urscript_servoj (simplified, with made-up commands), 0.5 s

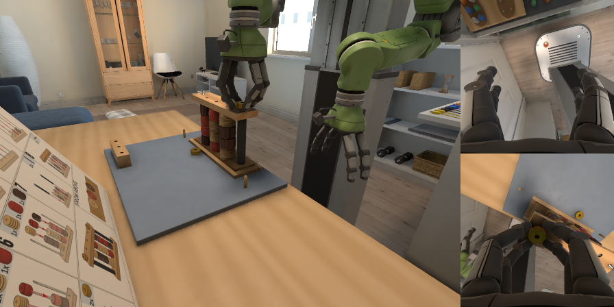R joints -45 -28 86 47 131 133 -124, 356 76 964, 0 0 -100, 50 -87 0, 17, tips 18 -16 147, 18 16 147, -18 17 147, -18 -16 147. L joints -2 -47 -8 137 30 -99 108, 141 197 808, 0 0 -100, -26 -97 0, 126, tips 18 74 147, 18 -74 147, -18 -74 147, -18 74 147. Torso joints 791. Base. Camera 665 528 1095, -47 -77 -43, -85 52 0
right: servoj([-0.7804, -0.4813, 1.4999, 0.8163, 2.2829, 2.3228, -2.1680])
right: rq_move(221)
right: set_thumb([0.018, -0.016, 0.147])
right: set_index([0.018, 0.016, 0.147])
right: set_middle([-0.018, 0.017, 0.147])
right: set_ring([-0.018, -0.016, 0.147])
left: servoj([-0.0413, -0.8119, -0.1343, 2.3900, 0.5281, -1.7353, 1.8854])
left: rq_move(0)
left: set_thumb([0.018, 0.074, 0.147])
left: set_index([0.018, -0.074, 0.147])
left: set_middle([-0.018, -0.074, 0.147])
left: set_ring([-0.018, 0.074, 0.147])
set_torso([0.791])
set_base([0.000, 0.000, 0.0000])

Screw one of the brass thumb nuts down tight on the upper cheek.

right: servoj([-0.7800, -0.4794, 1.5026, 0.8148, 2.2778, 2.3270, -2.8253])
right: set_thumb([0.019, -0.016, 0.147])
right: set_middle([-0.018, 0.018, 0.147])
left: servoj([-0.0409, -0.8153, -0.1299, 2.3925, 0.5302, -1.7400, 1.8873])
set_torso([0.789])
